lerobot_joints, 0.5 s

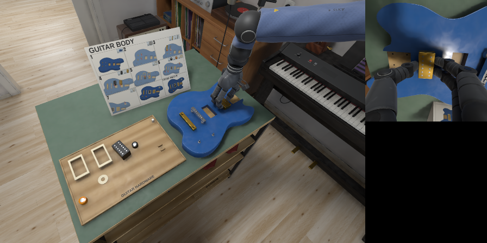R joints 116 48 -125 103 -72 13 42, 763 -380 64, 0 0 -100, -16 99 0, 33, tips 0 -28 176, 15 28 178, -15 27 178. Torso joints 636. Base. Camera 328 86 699, 51 -30 -81, -44 -90 5
{"j1.pos": 115.8, "j2.pos": 48.3, "j3.pos": -124.6, "j4.pos": 102.6, "j5.pos": -72.2, "j6.pos": 12.8, "j7.pos": 42.2, "grip.pos": 22, "thumb_x.pos": 0.0, "thumb_y.pos": -28.3, "thumb_z.pos": 176.3, "index_x.pos": 15.2, "index_y.pos": 27.8, "index_z.pos": 177.9, "middle_x.pos": -15.2, "middle_y.pos": 27.4, "middle_z.pos": 178.2, "t1.pos": 636.2, "forward.pos": 0.0, "left.pos": 0.0, "turn_left.pos": 0.0}

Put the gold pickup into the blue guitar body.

{"j1.pos": 115.8, "j2.pos": 48.4, "j3.pos": -124.6, "j4.pos": 102.8, "j5.pos": -72.2, "j6.pos": 12.8, "j7.pos": 42.3, "grip.pos": 31, "thumb_x.pos": 0.0, "thumb_y.pos": -35.9, "thumb_z.pos": 176.7, "index_x.pos": 15.2, "index_y.pos": 34.0, "index_z.pos": 178.0, "middle_x.pos": -15.2, "middle_y.pos": 35.7, "middle_z.pos": 178.1, "t1.pos": 636.2, "forward.pos": 0.0, "left.pos": 0.0, "turn_left.pos": 0.0}
